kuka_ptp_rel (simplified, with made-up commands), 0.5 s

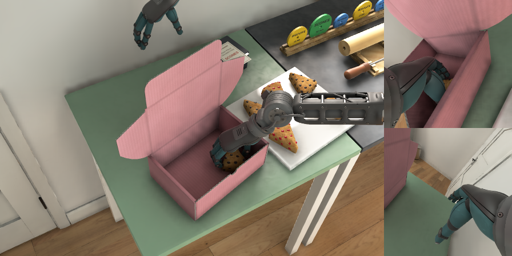R joints 18 15 -15 103 9 -81 18, 585 -209 248, 0 0 -100, 100 0 0, 96, tips 15 -12 123, 21 106 124, 4 106 125, -13 107 122. L joints 22 23 -52 79 15 -44 30, 533 100 27, -1 1 -100, -94 34 1, 60, tips 15 -9 124, 21 -84 125, 4 -84 125, -13 -86 121. Torso joints 549. Base. Camera 958 635 1009, -30 -54 -79, -87 49 -1

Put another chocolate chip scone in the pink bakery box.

L: PTP_REL {A1 0.50, A2 3.82, A3 1.91, A4 11.19, A5 2.53, A6 -8.83, A7 0.05}
L: GRIP(60.1)
